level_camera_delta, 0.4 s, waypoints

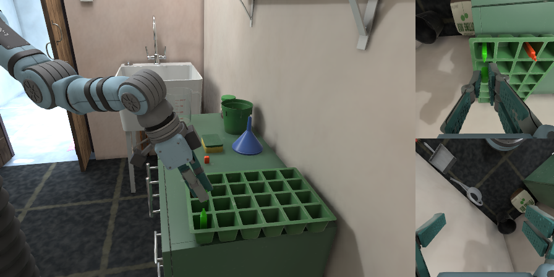R -360 221 5, 0 100 0, 56 0 83, 120. L -11 337 443, 41 91 6, -13 0 99, 12. Camera 472, 0 44 90, 100 -1 0

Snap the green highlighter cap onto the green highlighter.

R501500500500500500500 L500506500500500500488
